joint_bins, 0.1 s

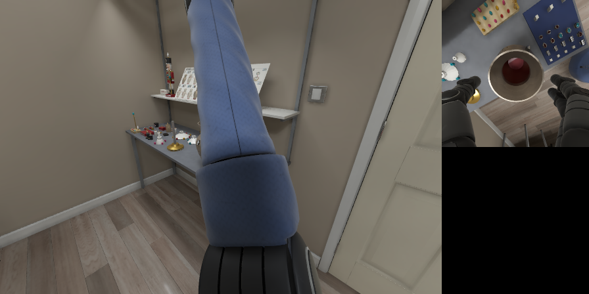R joints 157 33 114 69 27 70 18, 463 -1034 1055, 0 0 -100, -47 88 0, 140, tips 0 -82 177, 15 80 178, -15 81 178. Torso joints 431. Base. Head -72 22. Camera 82 -97 1284, 28 -88 -39, -95 -31 0

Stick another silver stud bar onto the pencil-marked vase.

128 124 124 133 131 124 123 214 128 132 128 128 123 128 128 123 128 128 128 128 128 128 128
